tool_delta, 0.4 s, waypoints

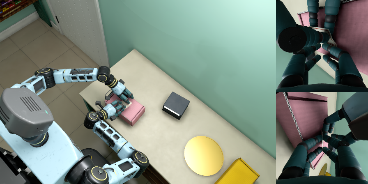R -87 1173 523, 62 53 58, 38 -85 36, 0, tips 18 -5 131, 19 8 131, -19 7 130, -19 -6 131. L -46 1178 570, 59 75 -29, -53 63 56, 1, tips 18 7 130, 19 -10 131, -19 -10 131, -19 10 131. Base. Camera 1270, 0 89 46, 100 -1 0

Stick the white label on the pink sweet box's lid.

R500500499500500500500t500505498i500492496m500495498r500503499 L502505506500500500505t500504502i500500500m500500500r500500500 B500500500
